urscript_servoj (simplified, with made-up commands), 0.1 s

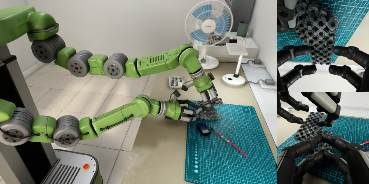R joints -29 26 27 53 157 38 -86, 774 148 36, 90 35 -26, 36 -93 0, 0, tips 18 -8 146, 18 5 146, -18 7 145, -18 -6 145. L joints -1 66 13 31 150 91 68, 843 203 62, 54 4 -84, -8 100 0, 38, tips 18 24 131, 18 -30 132, -18 -18 127, -18 18 128. Torso joints 440. Camera 707 -561 589, -22 81 -55, 97 23 -5
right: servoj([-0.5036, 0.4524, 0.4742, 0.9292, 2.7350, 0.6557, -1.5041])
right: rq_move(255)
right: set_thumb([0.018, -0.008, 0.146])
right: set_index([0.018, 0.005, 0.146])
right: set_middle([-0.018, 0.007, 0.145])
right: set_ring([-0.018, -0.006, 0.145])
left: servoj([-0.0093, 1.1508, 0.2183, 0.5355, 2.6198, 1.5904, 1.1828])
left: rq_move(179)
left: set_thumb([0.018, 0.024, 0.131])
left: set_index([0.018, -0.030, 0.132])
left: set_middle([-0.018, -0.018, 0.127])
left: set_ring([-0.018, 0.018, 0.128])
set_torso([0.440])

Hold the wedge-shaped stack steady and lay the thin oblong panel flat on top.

right: servoj([-0.5030, 0.4542, 0.4697, 0.9236, 2.7353, 0.6555, -1.5037])
right: set_thumb([0.018, -0.005, 0.145])
right: set_index([0.018, 0.002, 0.144])
right: set_middle([-0.018, 0.004, 0.144])
right: set_ring([-0.018, -0.003, 0.144])
left: servoj([-0.0149, 1.1252, 0.2195, 0.5513, 2.6217, 1.5813, 1.1983])
left: rq_move(209)
left: set_thumb([0.018, 0.017, 0.128])
left: set_index([0.018, -0.018, 0.127])
left: set_ring([-0.018, 0.019, 0.128])
